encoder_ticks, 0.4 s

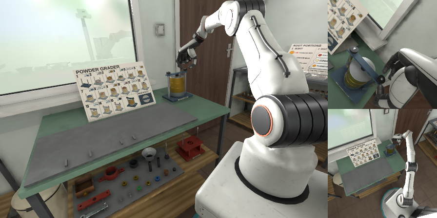R joints 46 44 50 9 74 -77, 673 -465 197, 0 0 -100, 100 4 0, 27, tips 24 35 155, 22 105 168, 9 62 105, -14 57 94, -30 56 85. Torso joints 405. Base. Camera 56 403 392, 63 -64 -43, -73 -68 -6
2567,2546,2612,2153,2894,1171,27,24,35,155,22,105,168,9,62,105,-14,57,94,-30,56,85,405,0,0,2048

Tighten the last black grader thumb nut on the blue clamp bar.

2573,2607,2532,2150,2971,1070,23,24,34,155,24,96,157,9,62,105,-14,57,94,-30,56,85,405,0,0,2048
